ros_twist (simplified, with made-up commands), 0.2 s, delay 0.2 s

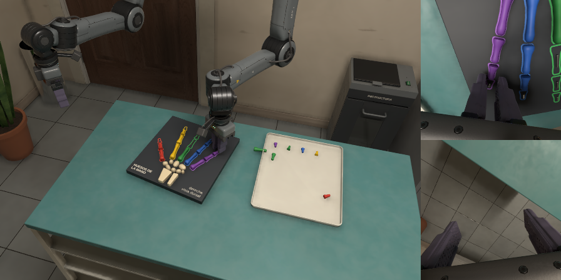R 583 -277 187, 0 1 -100, 52 85 0, 94. L 403 227 47, 0 0 -100, -34 -94 0, 17. Base. Camera 1099 608 892, -60 -36 -72, -51 86 0

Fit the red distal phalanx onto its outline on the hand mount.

right_twist: {linear: {x: 0.000, y: 0.000, z: 0.000}, angular: {x: 0.00, y: 0.00, z: 0.00}}
right_gripper: {position: 0.094}
left_twist: {linear: {x: -0.010, y: 0.126, z: 0.040}, angular: {x: 0.01, y: -0.01, z: -0.12}}
left_gripper: {position: 0.027}
cmd_vel: {linear: {x: 0.000, y: 0.000}, angular: {z: 0.00}}
